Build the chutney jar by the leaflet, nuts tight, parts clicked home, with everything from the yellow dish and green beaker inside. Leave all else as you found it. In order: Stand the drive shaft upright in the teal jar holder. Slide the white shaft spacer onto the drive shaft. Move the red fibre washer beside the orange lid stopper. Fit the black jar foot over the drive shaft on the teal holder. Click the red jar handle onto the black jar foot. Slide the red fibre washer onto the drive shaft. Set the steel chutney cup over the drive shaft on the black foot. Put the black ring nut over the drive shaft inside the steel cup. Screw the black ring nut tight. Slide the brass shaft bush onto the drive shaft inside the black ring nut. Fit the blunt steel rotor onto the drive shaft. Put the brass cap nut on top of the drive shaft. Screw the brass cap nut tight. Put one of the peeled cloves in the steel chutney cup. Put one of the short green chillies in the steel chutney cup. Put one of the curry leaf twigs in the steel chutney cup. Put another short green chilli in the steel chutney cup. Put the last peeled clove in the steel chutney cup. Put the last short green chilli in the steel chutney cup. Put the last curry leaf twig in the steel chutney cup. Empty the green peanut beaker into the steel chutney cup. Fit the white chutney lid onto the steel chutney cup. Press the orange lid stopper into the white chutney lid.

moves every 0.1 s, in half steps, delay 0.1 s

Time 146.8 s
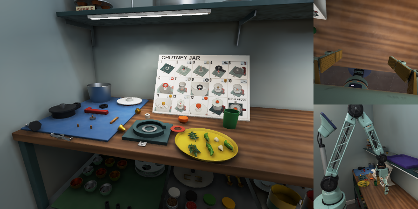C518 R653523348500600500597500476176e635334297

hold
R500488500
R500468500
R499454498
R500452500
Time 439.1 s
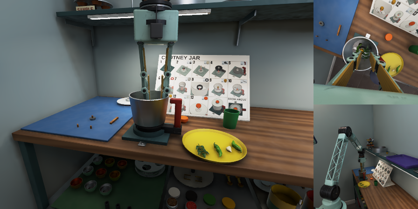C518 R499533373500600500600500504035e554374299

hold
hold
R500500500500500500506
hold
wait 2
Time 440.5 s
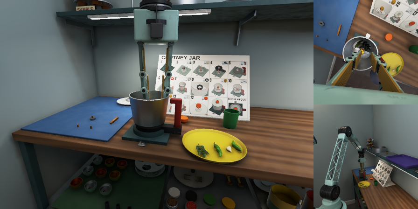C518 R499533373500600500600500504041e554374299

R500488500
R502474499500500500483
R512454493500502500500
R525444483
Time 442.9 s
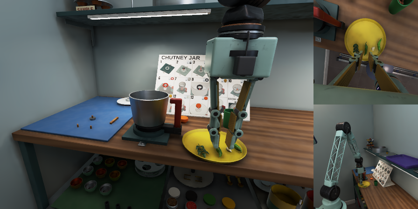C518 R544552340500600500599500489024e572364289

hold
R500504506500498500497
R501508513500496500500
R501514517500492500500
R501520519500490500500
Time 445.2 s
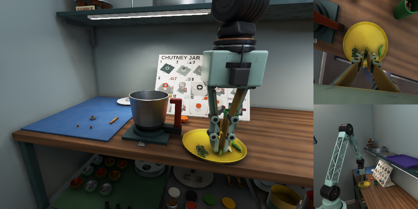C518 R544557344500600500600500496011e569368296

R457432501500492500500
R440428501500488500500
R427426502498486501500
R422426505498486501500
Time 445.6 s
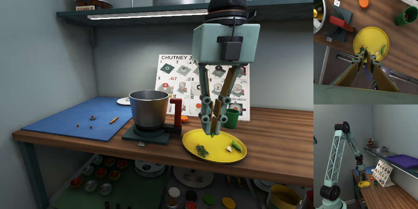C518 R533541345501600501600499503011e570362283

R420434512498486501500
R419442519499486503500
R421454533499486503500
R421466544499484503500
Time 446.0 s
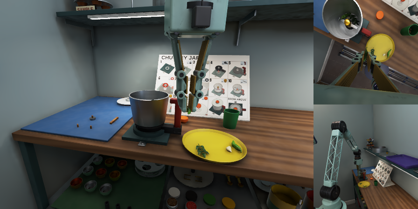C518 R517527348501600501599499513011e566362279

R421482559499484503500
R422492568499486503500
R428506572501488502500
R435516567502488504500
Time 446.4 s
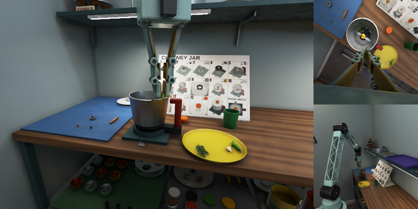C518 R502523359501600499597499523011e559366286

R450528551502490504500
R468538537503494503500
R483544520503496503500
R491540510
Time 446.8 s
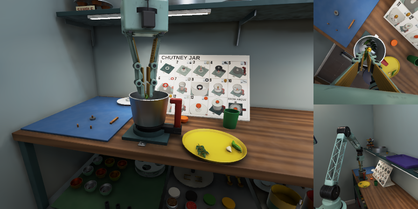C518 R491528370501600499596499529011e550374297

R495530504
R500518500
R500508500
hold
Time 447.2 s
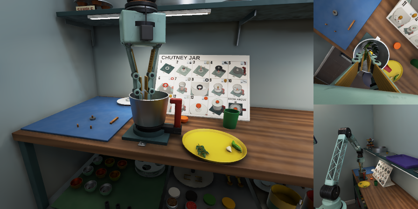C518 R490534372501600500595500530011e548377300

hold
hold
R500500500500500500508
hold
hold
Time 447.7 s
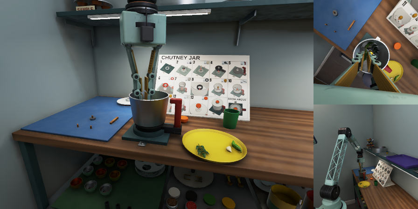C518 R490535372500600500595500530012e548377299

hold
hold
hold
hold
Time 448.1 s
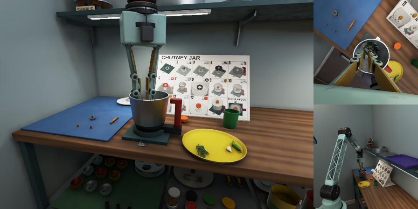C518 R490535372500600500595500530019e548377299

R502490499
R504476498
R511458491500504500500
R520452481500510500500
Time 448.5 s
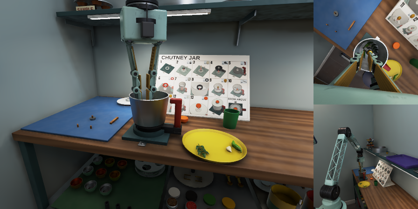C518 R491531371500600500595500530019e549376298

R539458464500516500500
R554474449500522500500
R567488437498526501500
R574498434497530499500
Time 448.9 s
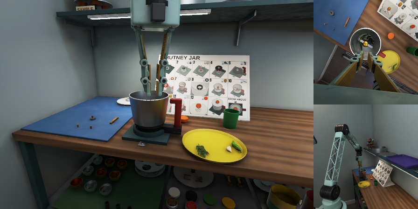C518 R502523360499600501599501514019e560366286

R578508439497530499500
R578514443497530497500
R581524455497532497500
R581534466498532496500
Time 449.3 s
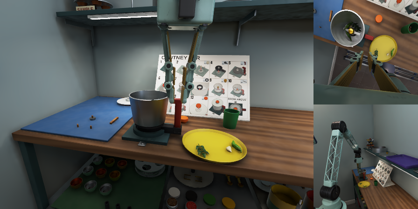C518 R517526350499600501600501494019e568361279

R585542475498530496500
R584548484497530497500
R586556492497532497500
R583558496498530496500
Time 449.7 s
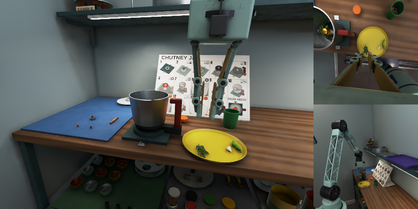C518 R535535345498600500595501470019e574360279

R575554497501526497500
R562550498501522497500
R540542498500514496500
R522538500500508496500
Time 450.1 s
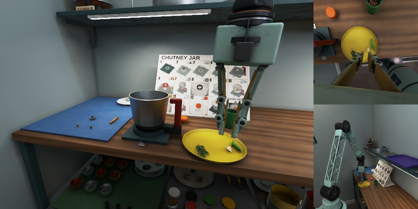C518 R550547344498600500588502453019e578362286

R507526501
R503516501
R500508500
hold
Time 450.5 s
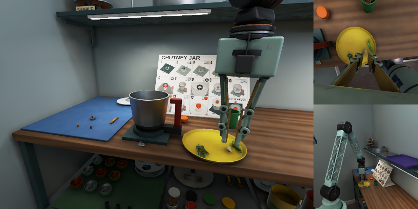C518 R552552344500600500587500451019e576364291

hold
hold
hold
R500502500500498500500
R500504500500494500500
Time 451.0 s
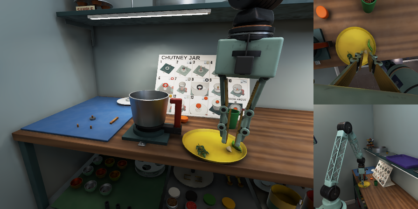C518 R552552344500600500587500451019e576364291

R500506500500488500500
R500510500500484500500
R500516500500484500500
R500520500500486500500
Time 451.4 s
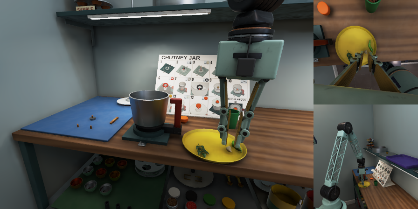C518 R552553344500600500591500458019e575365293

R500522500500490500500
R500522500
R500516500
R500508500
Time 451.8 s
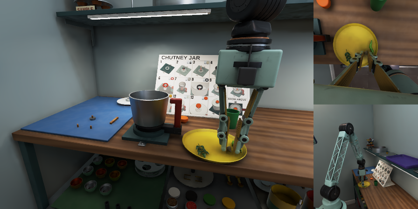C518 R552558344500600500594500465019e573367297

R500504500
hold
hold
hold
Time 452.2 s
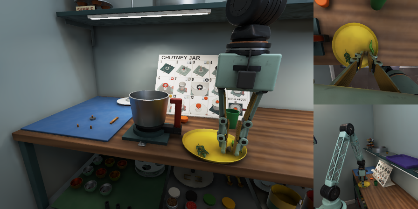C518 R552559344500600500594500465019e573368298

R500500500500498500493
hold
hold
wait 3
R500490500
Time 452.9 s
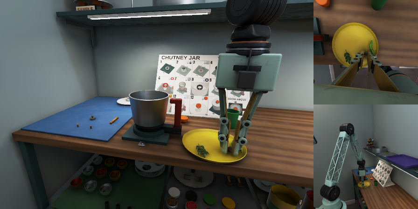C518 R552559344500600500594500466014e573368298

R498478501
R491458504
R478440509
R463426516
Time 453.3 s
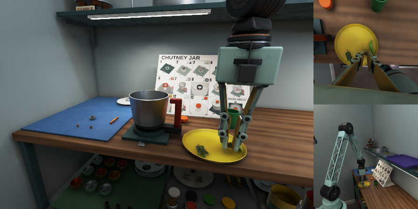C518 R550553344500600500594500466014e575364291

R450420521
R441418525
R435418527
R432420529
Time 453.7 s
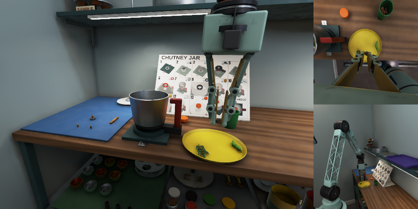C518 R541537348500600500594500466014e576361283

R432424529
R426440531
R421460533
R413482536
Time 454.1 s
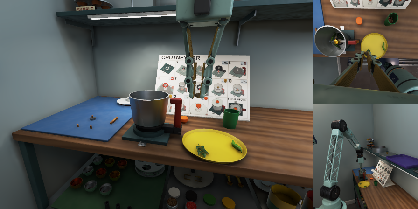C518 R524520355501600500594499466014e572361279

R409500541
R409520541
R415534536
R434546528
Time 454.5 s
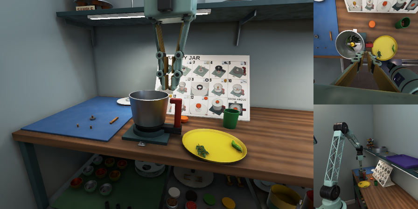C518 R507520362502600499594498466014e563365286

R454550519
R472548512
R487542505
R495532504
